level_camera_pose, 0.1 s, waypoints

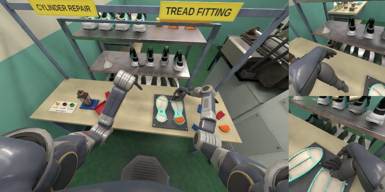R 257 623 475, -50 86 -9, -18 -1 98, 23, tips 15 20 124, 15 73 126, 6 43 73, -10 40 65, -21 39 58. L -59 433 440, 39 87 32, 63 0 -77, 96, tips 15 12 123, 21 -106 124, 4 -106 125, -13 -107 122, -28 -104 102. Base. Camera 1505, 0 79 61, 100 0 0
R564656369450586491482499598023t500500500i500500500m500500500r500500500l500500500 L485608360539587532563500423096t500500500i500500500m500500500r500500500l500500500 B500500500

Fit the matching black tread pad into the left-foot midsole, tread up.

R565657369450586491482499598021t499500500i500499500m500500501l500500501 L485608360539586532563501423096
